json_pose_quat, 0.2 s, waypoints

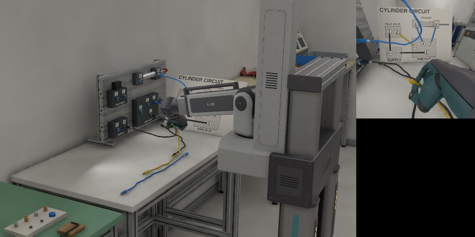R 589 -347 69, 52 -27 -81, -44 -90 1, 0, tips 18 38 104, 19 57 103, 7 33 70, -8 28 63, -17 31 56. Base. Camera -565 1846 809, 44 -86 -27, -89 -46 0
{"arm": {"position": [0.589, -0.347, 0.069], "rotation": [0.073, 0.926, -0.216, 0.300], "gripper": 0.000, "thumb": [0.018, 0.038, 0.104], "index": [0.019, 0.057, 0.103], "middle": [0.007, 0.033, 0.070], "ring": [-0.008, 0.028, 0.063], "little": [-0.017, 0.031, 0.056]}, "base": [0.000, 0.000, 0.000]}

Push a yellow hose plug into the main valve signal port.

{"arm": {"position": [0.611, -0.351, 0.079], "rotation": [0.050, 0.937, -0.139, 0.316], "gripper": 0.001, "thumb": [0.020, 0.055, 0.091], "index": [0.023, 0.040, 0.091], "middle": [0.007, 0.032, 0.070]}}
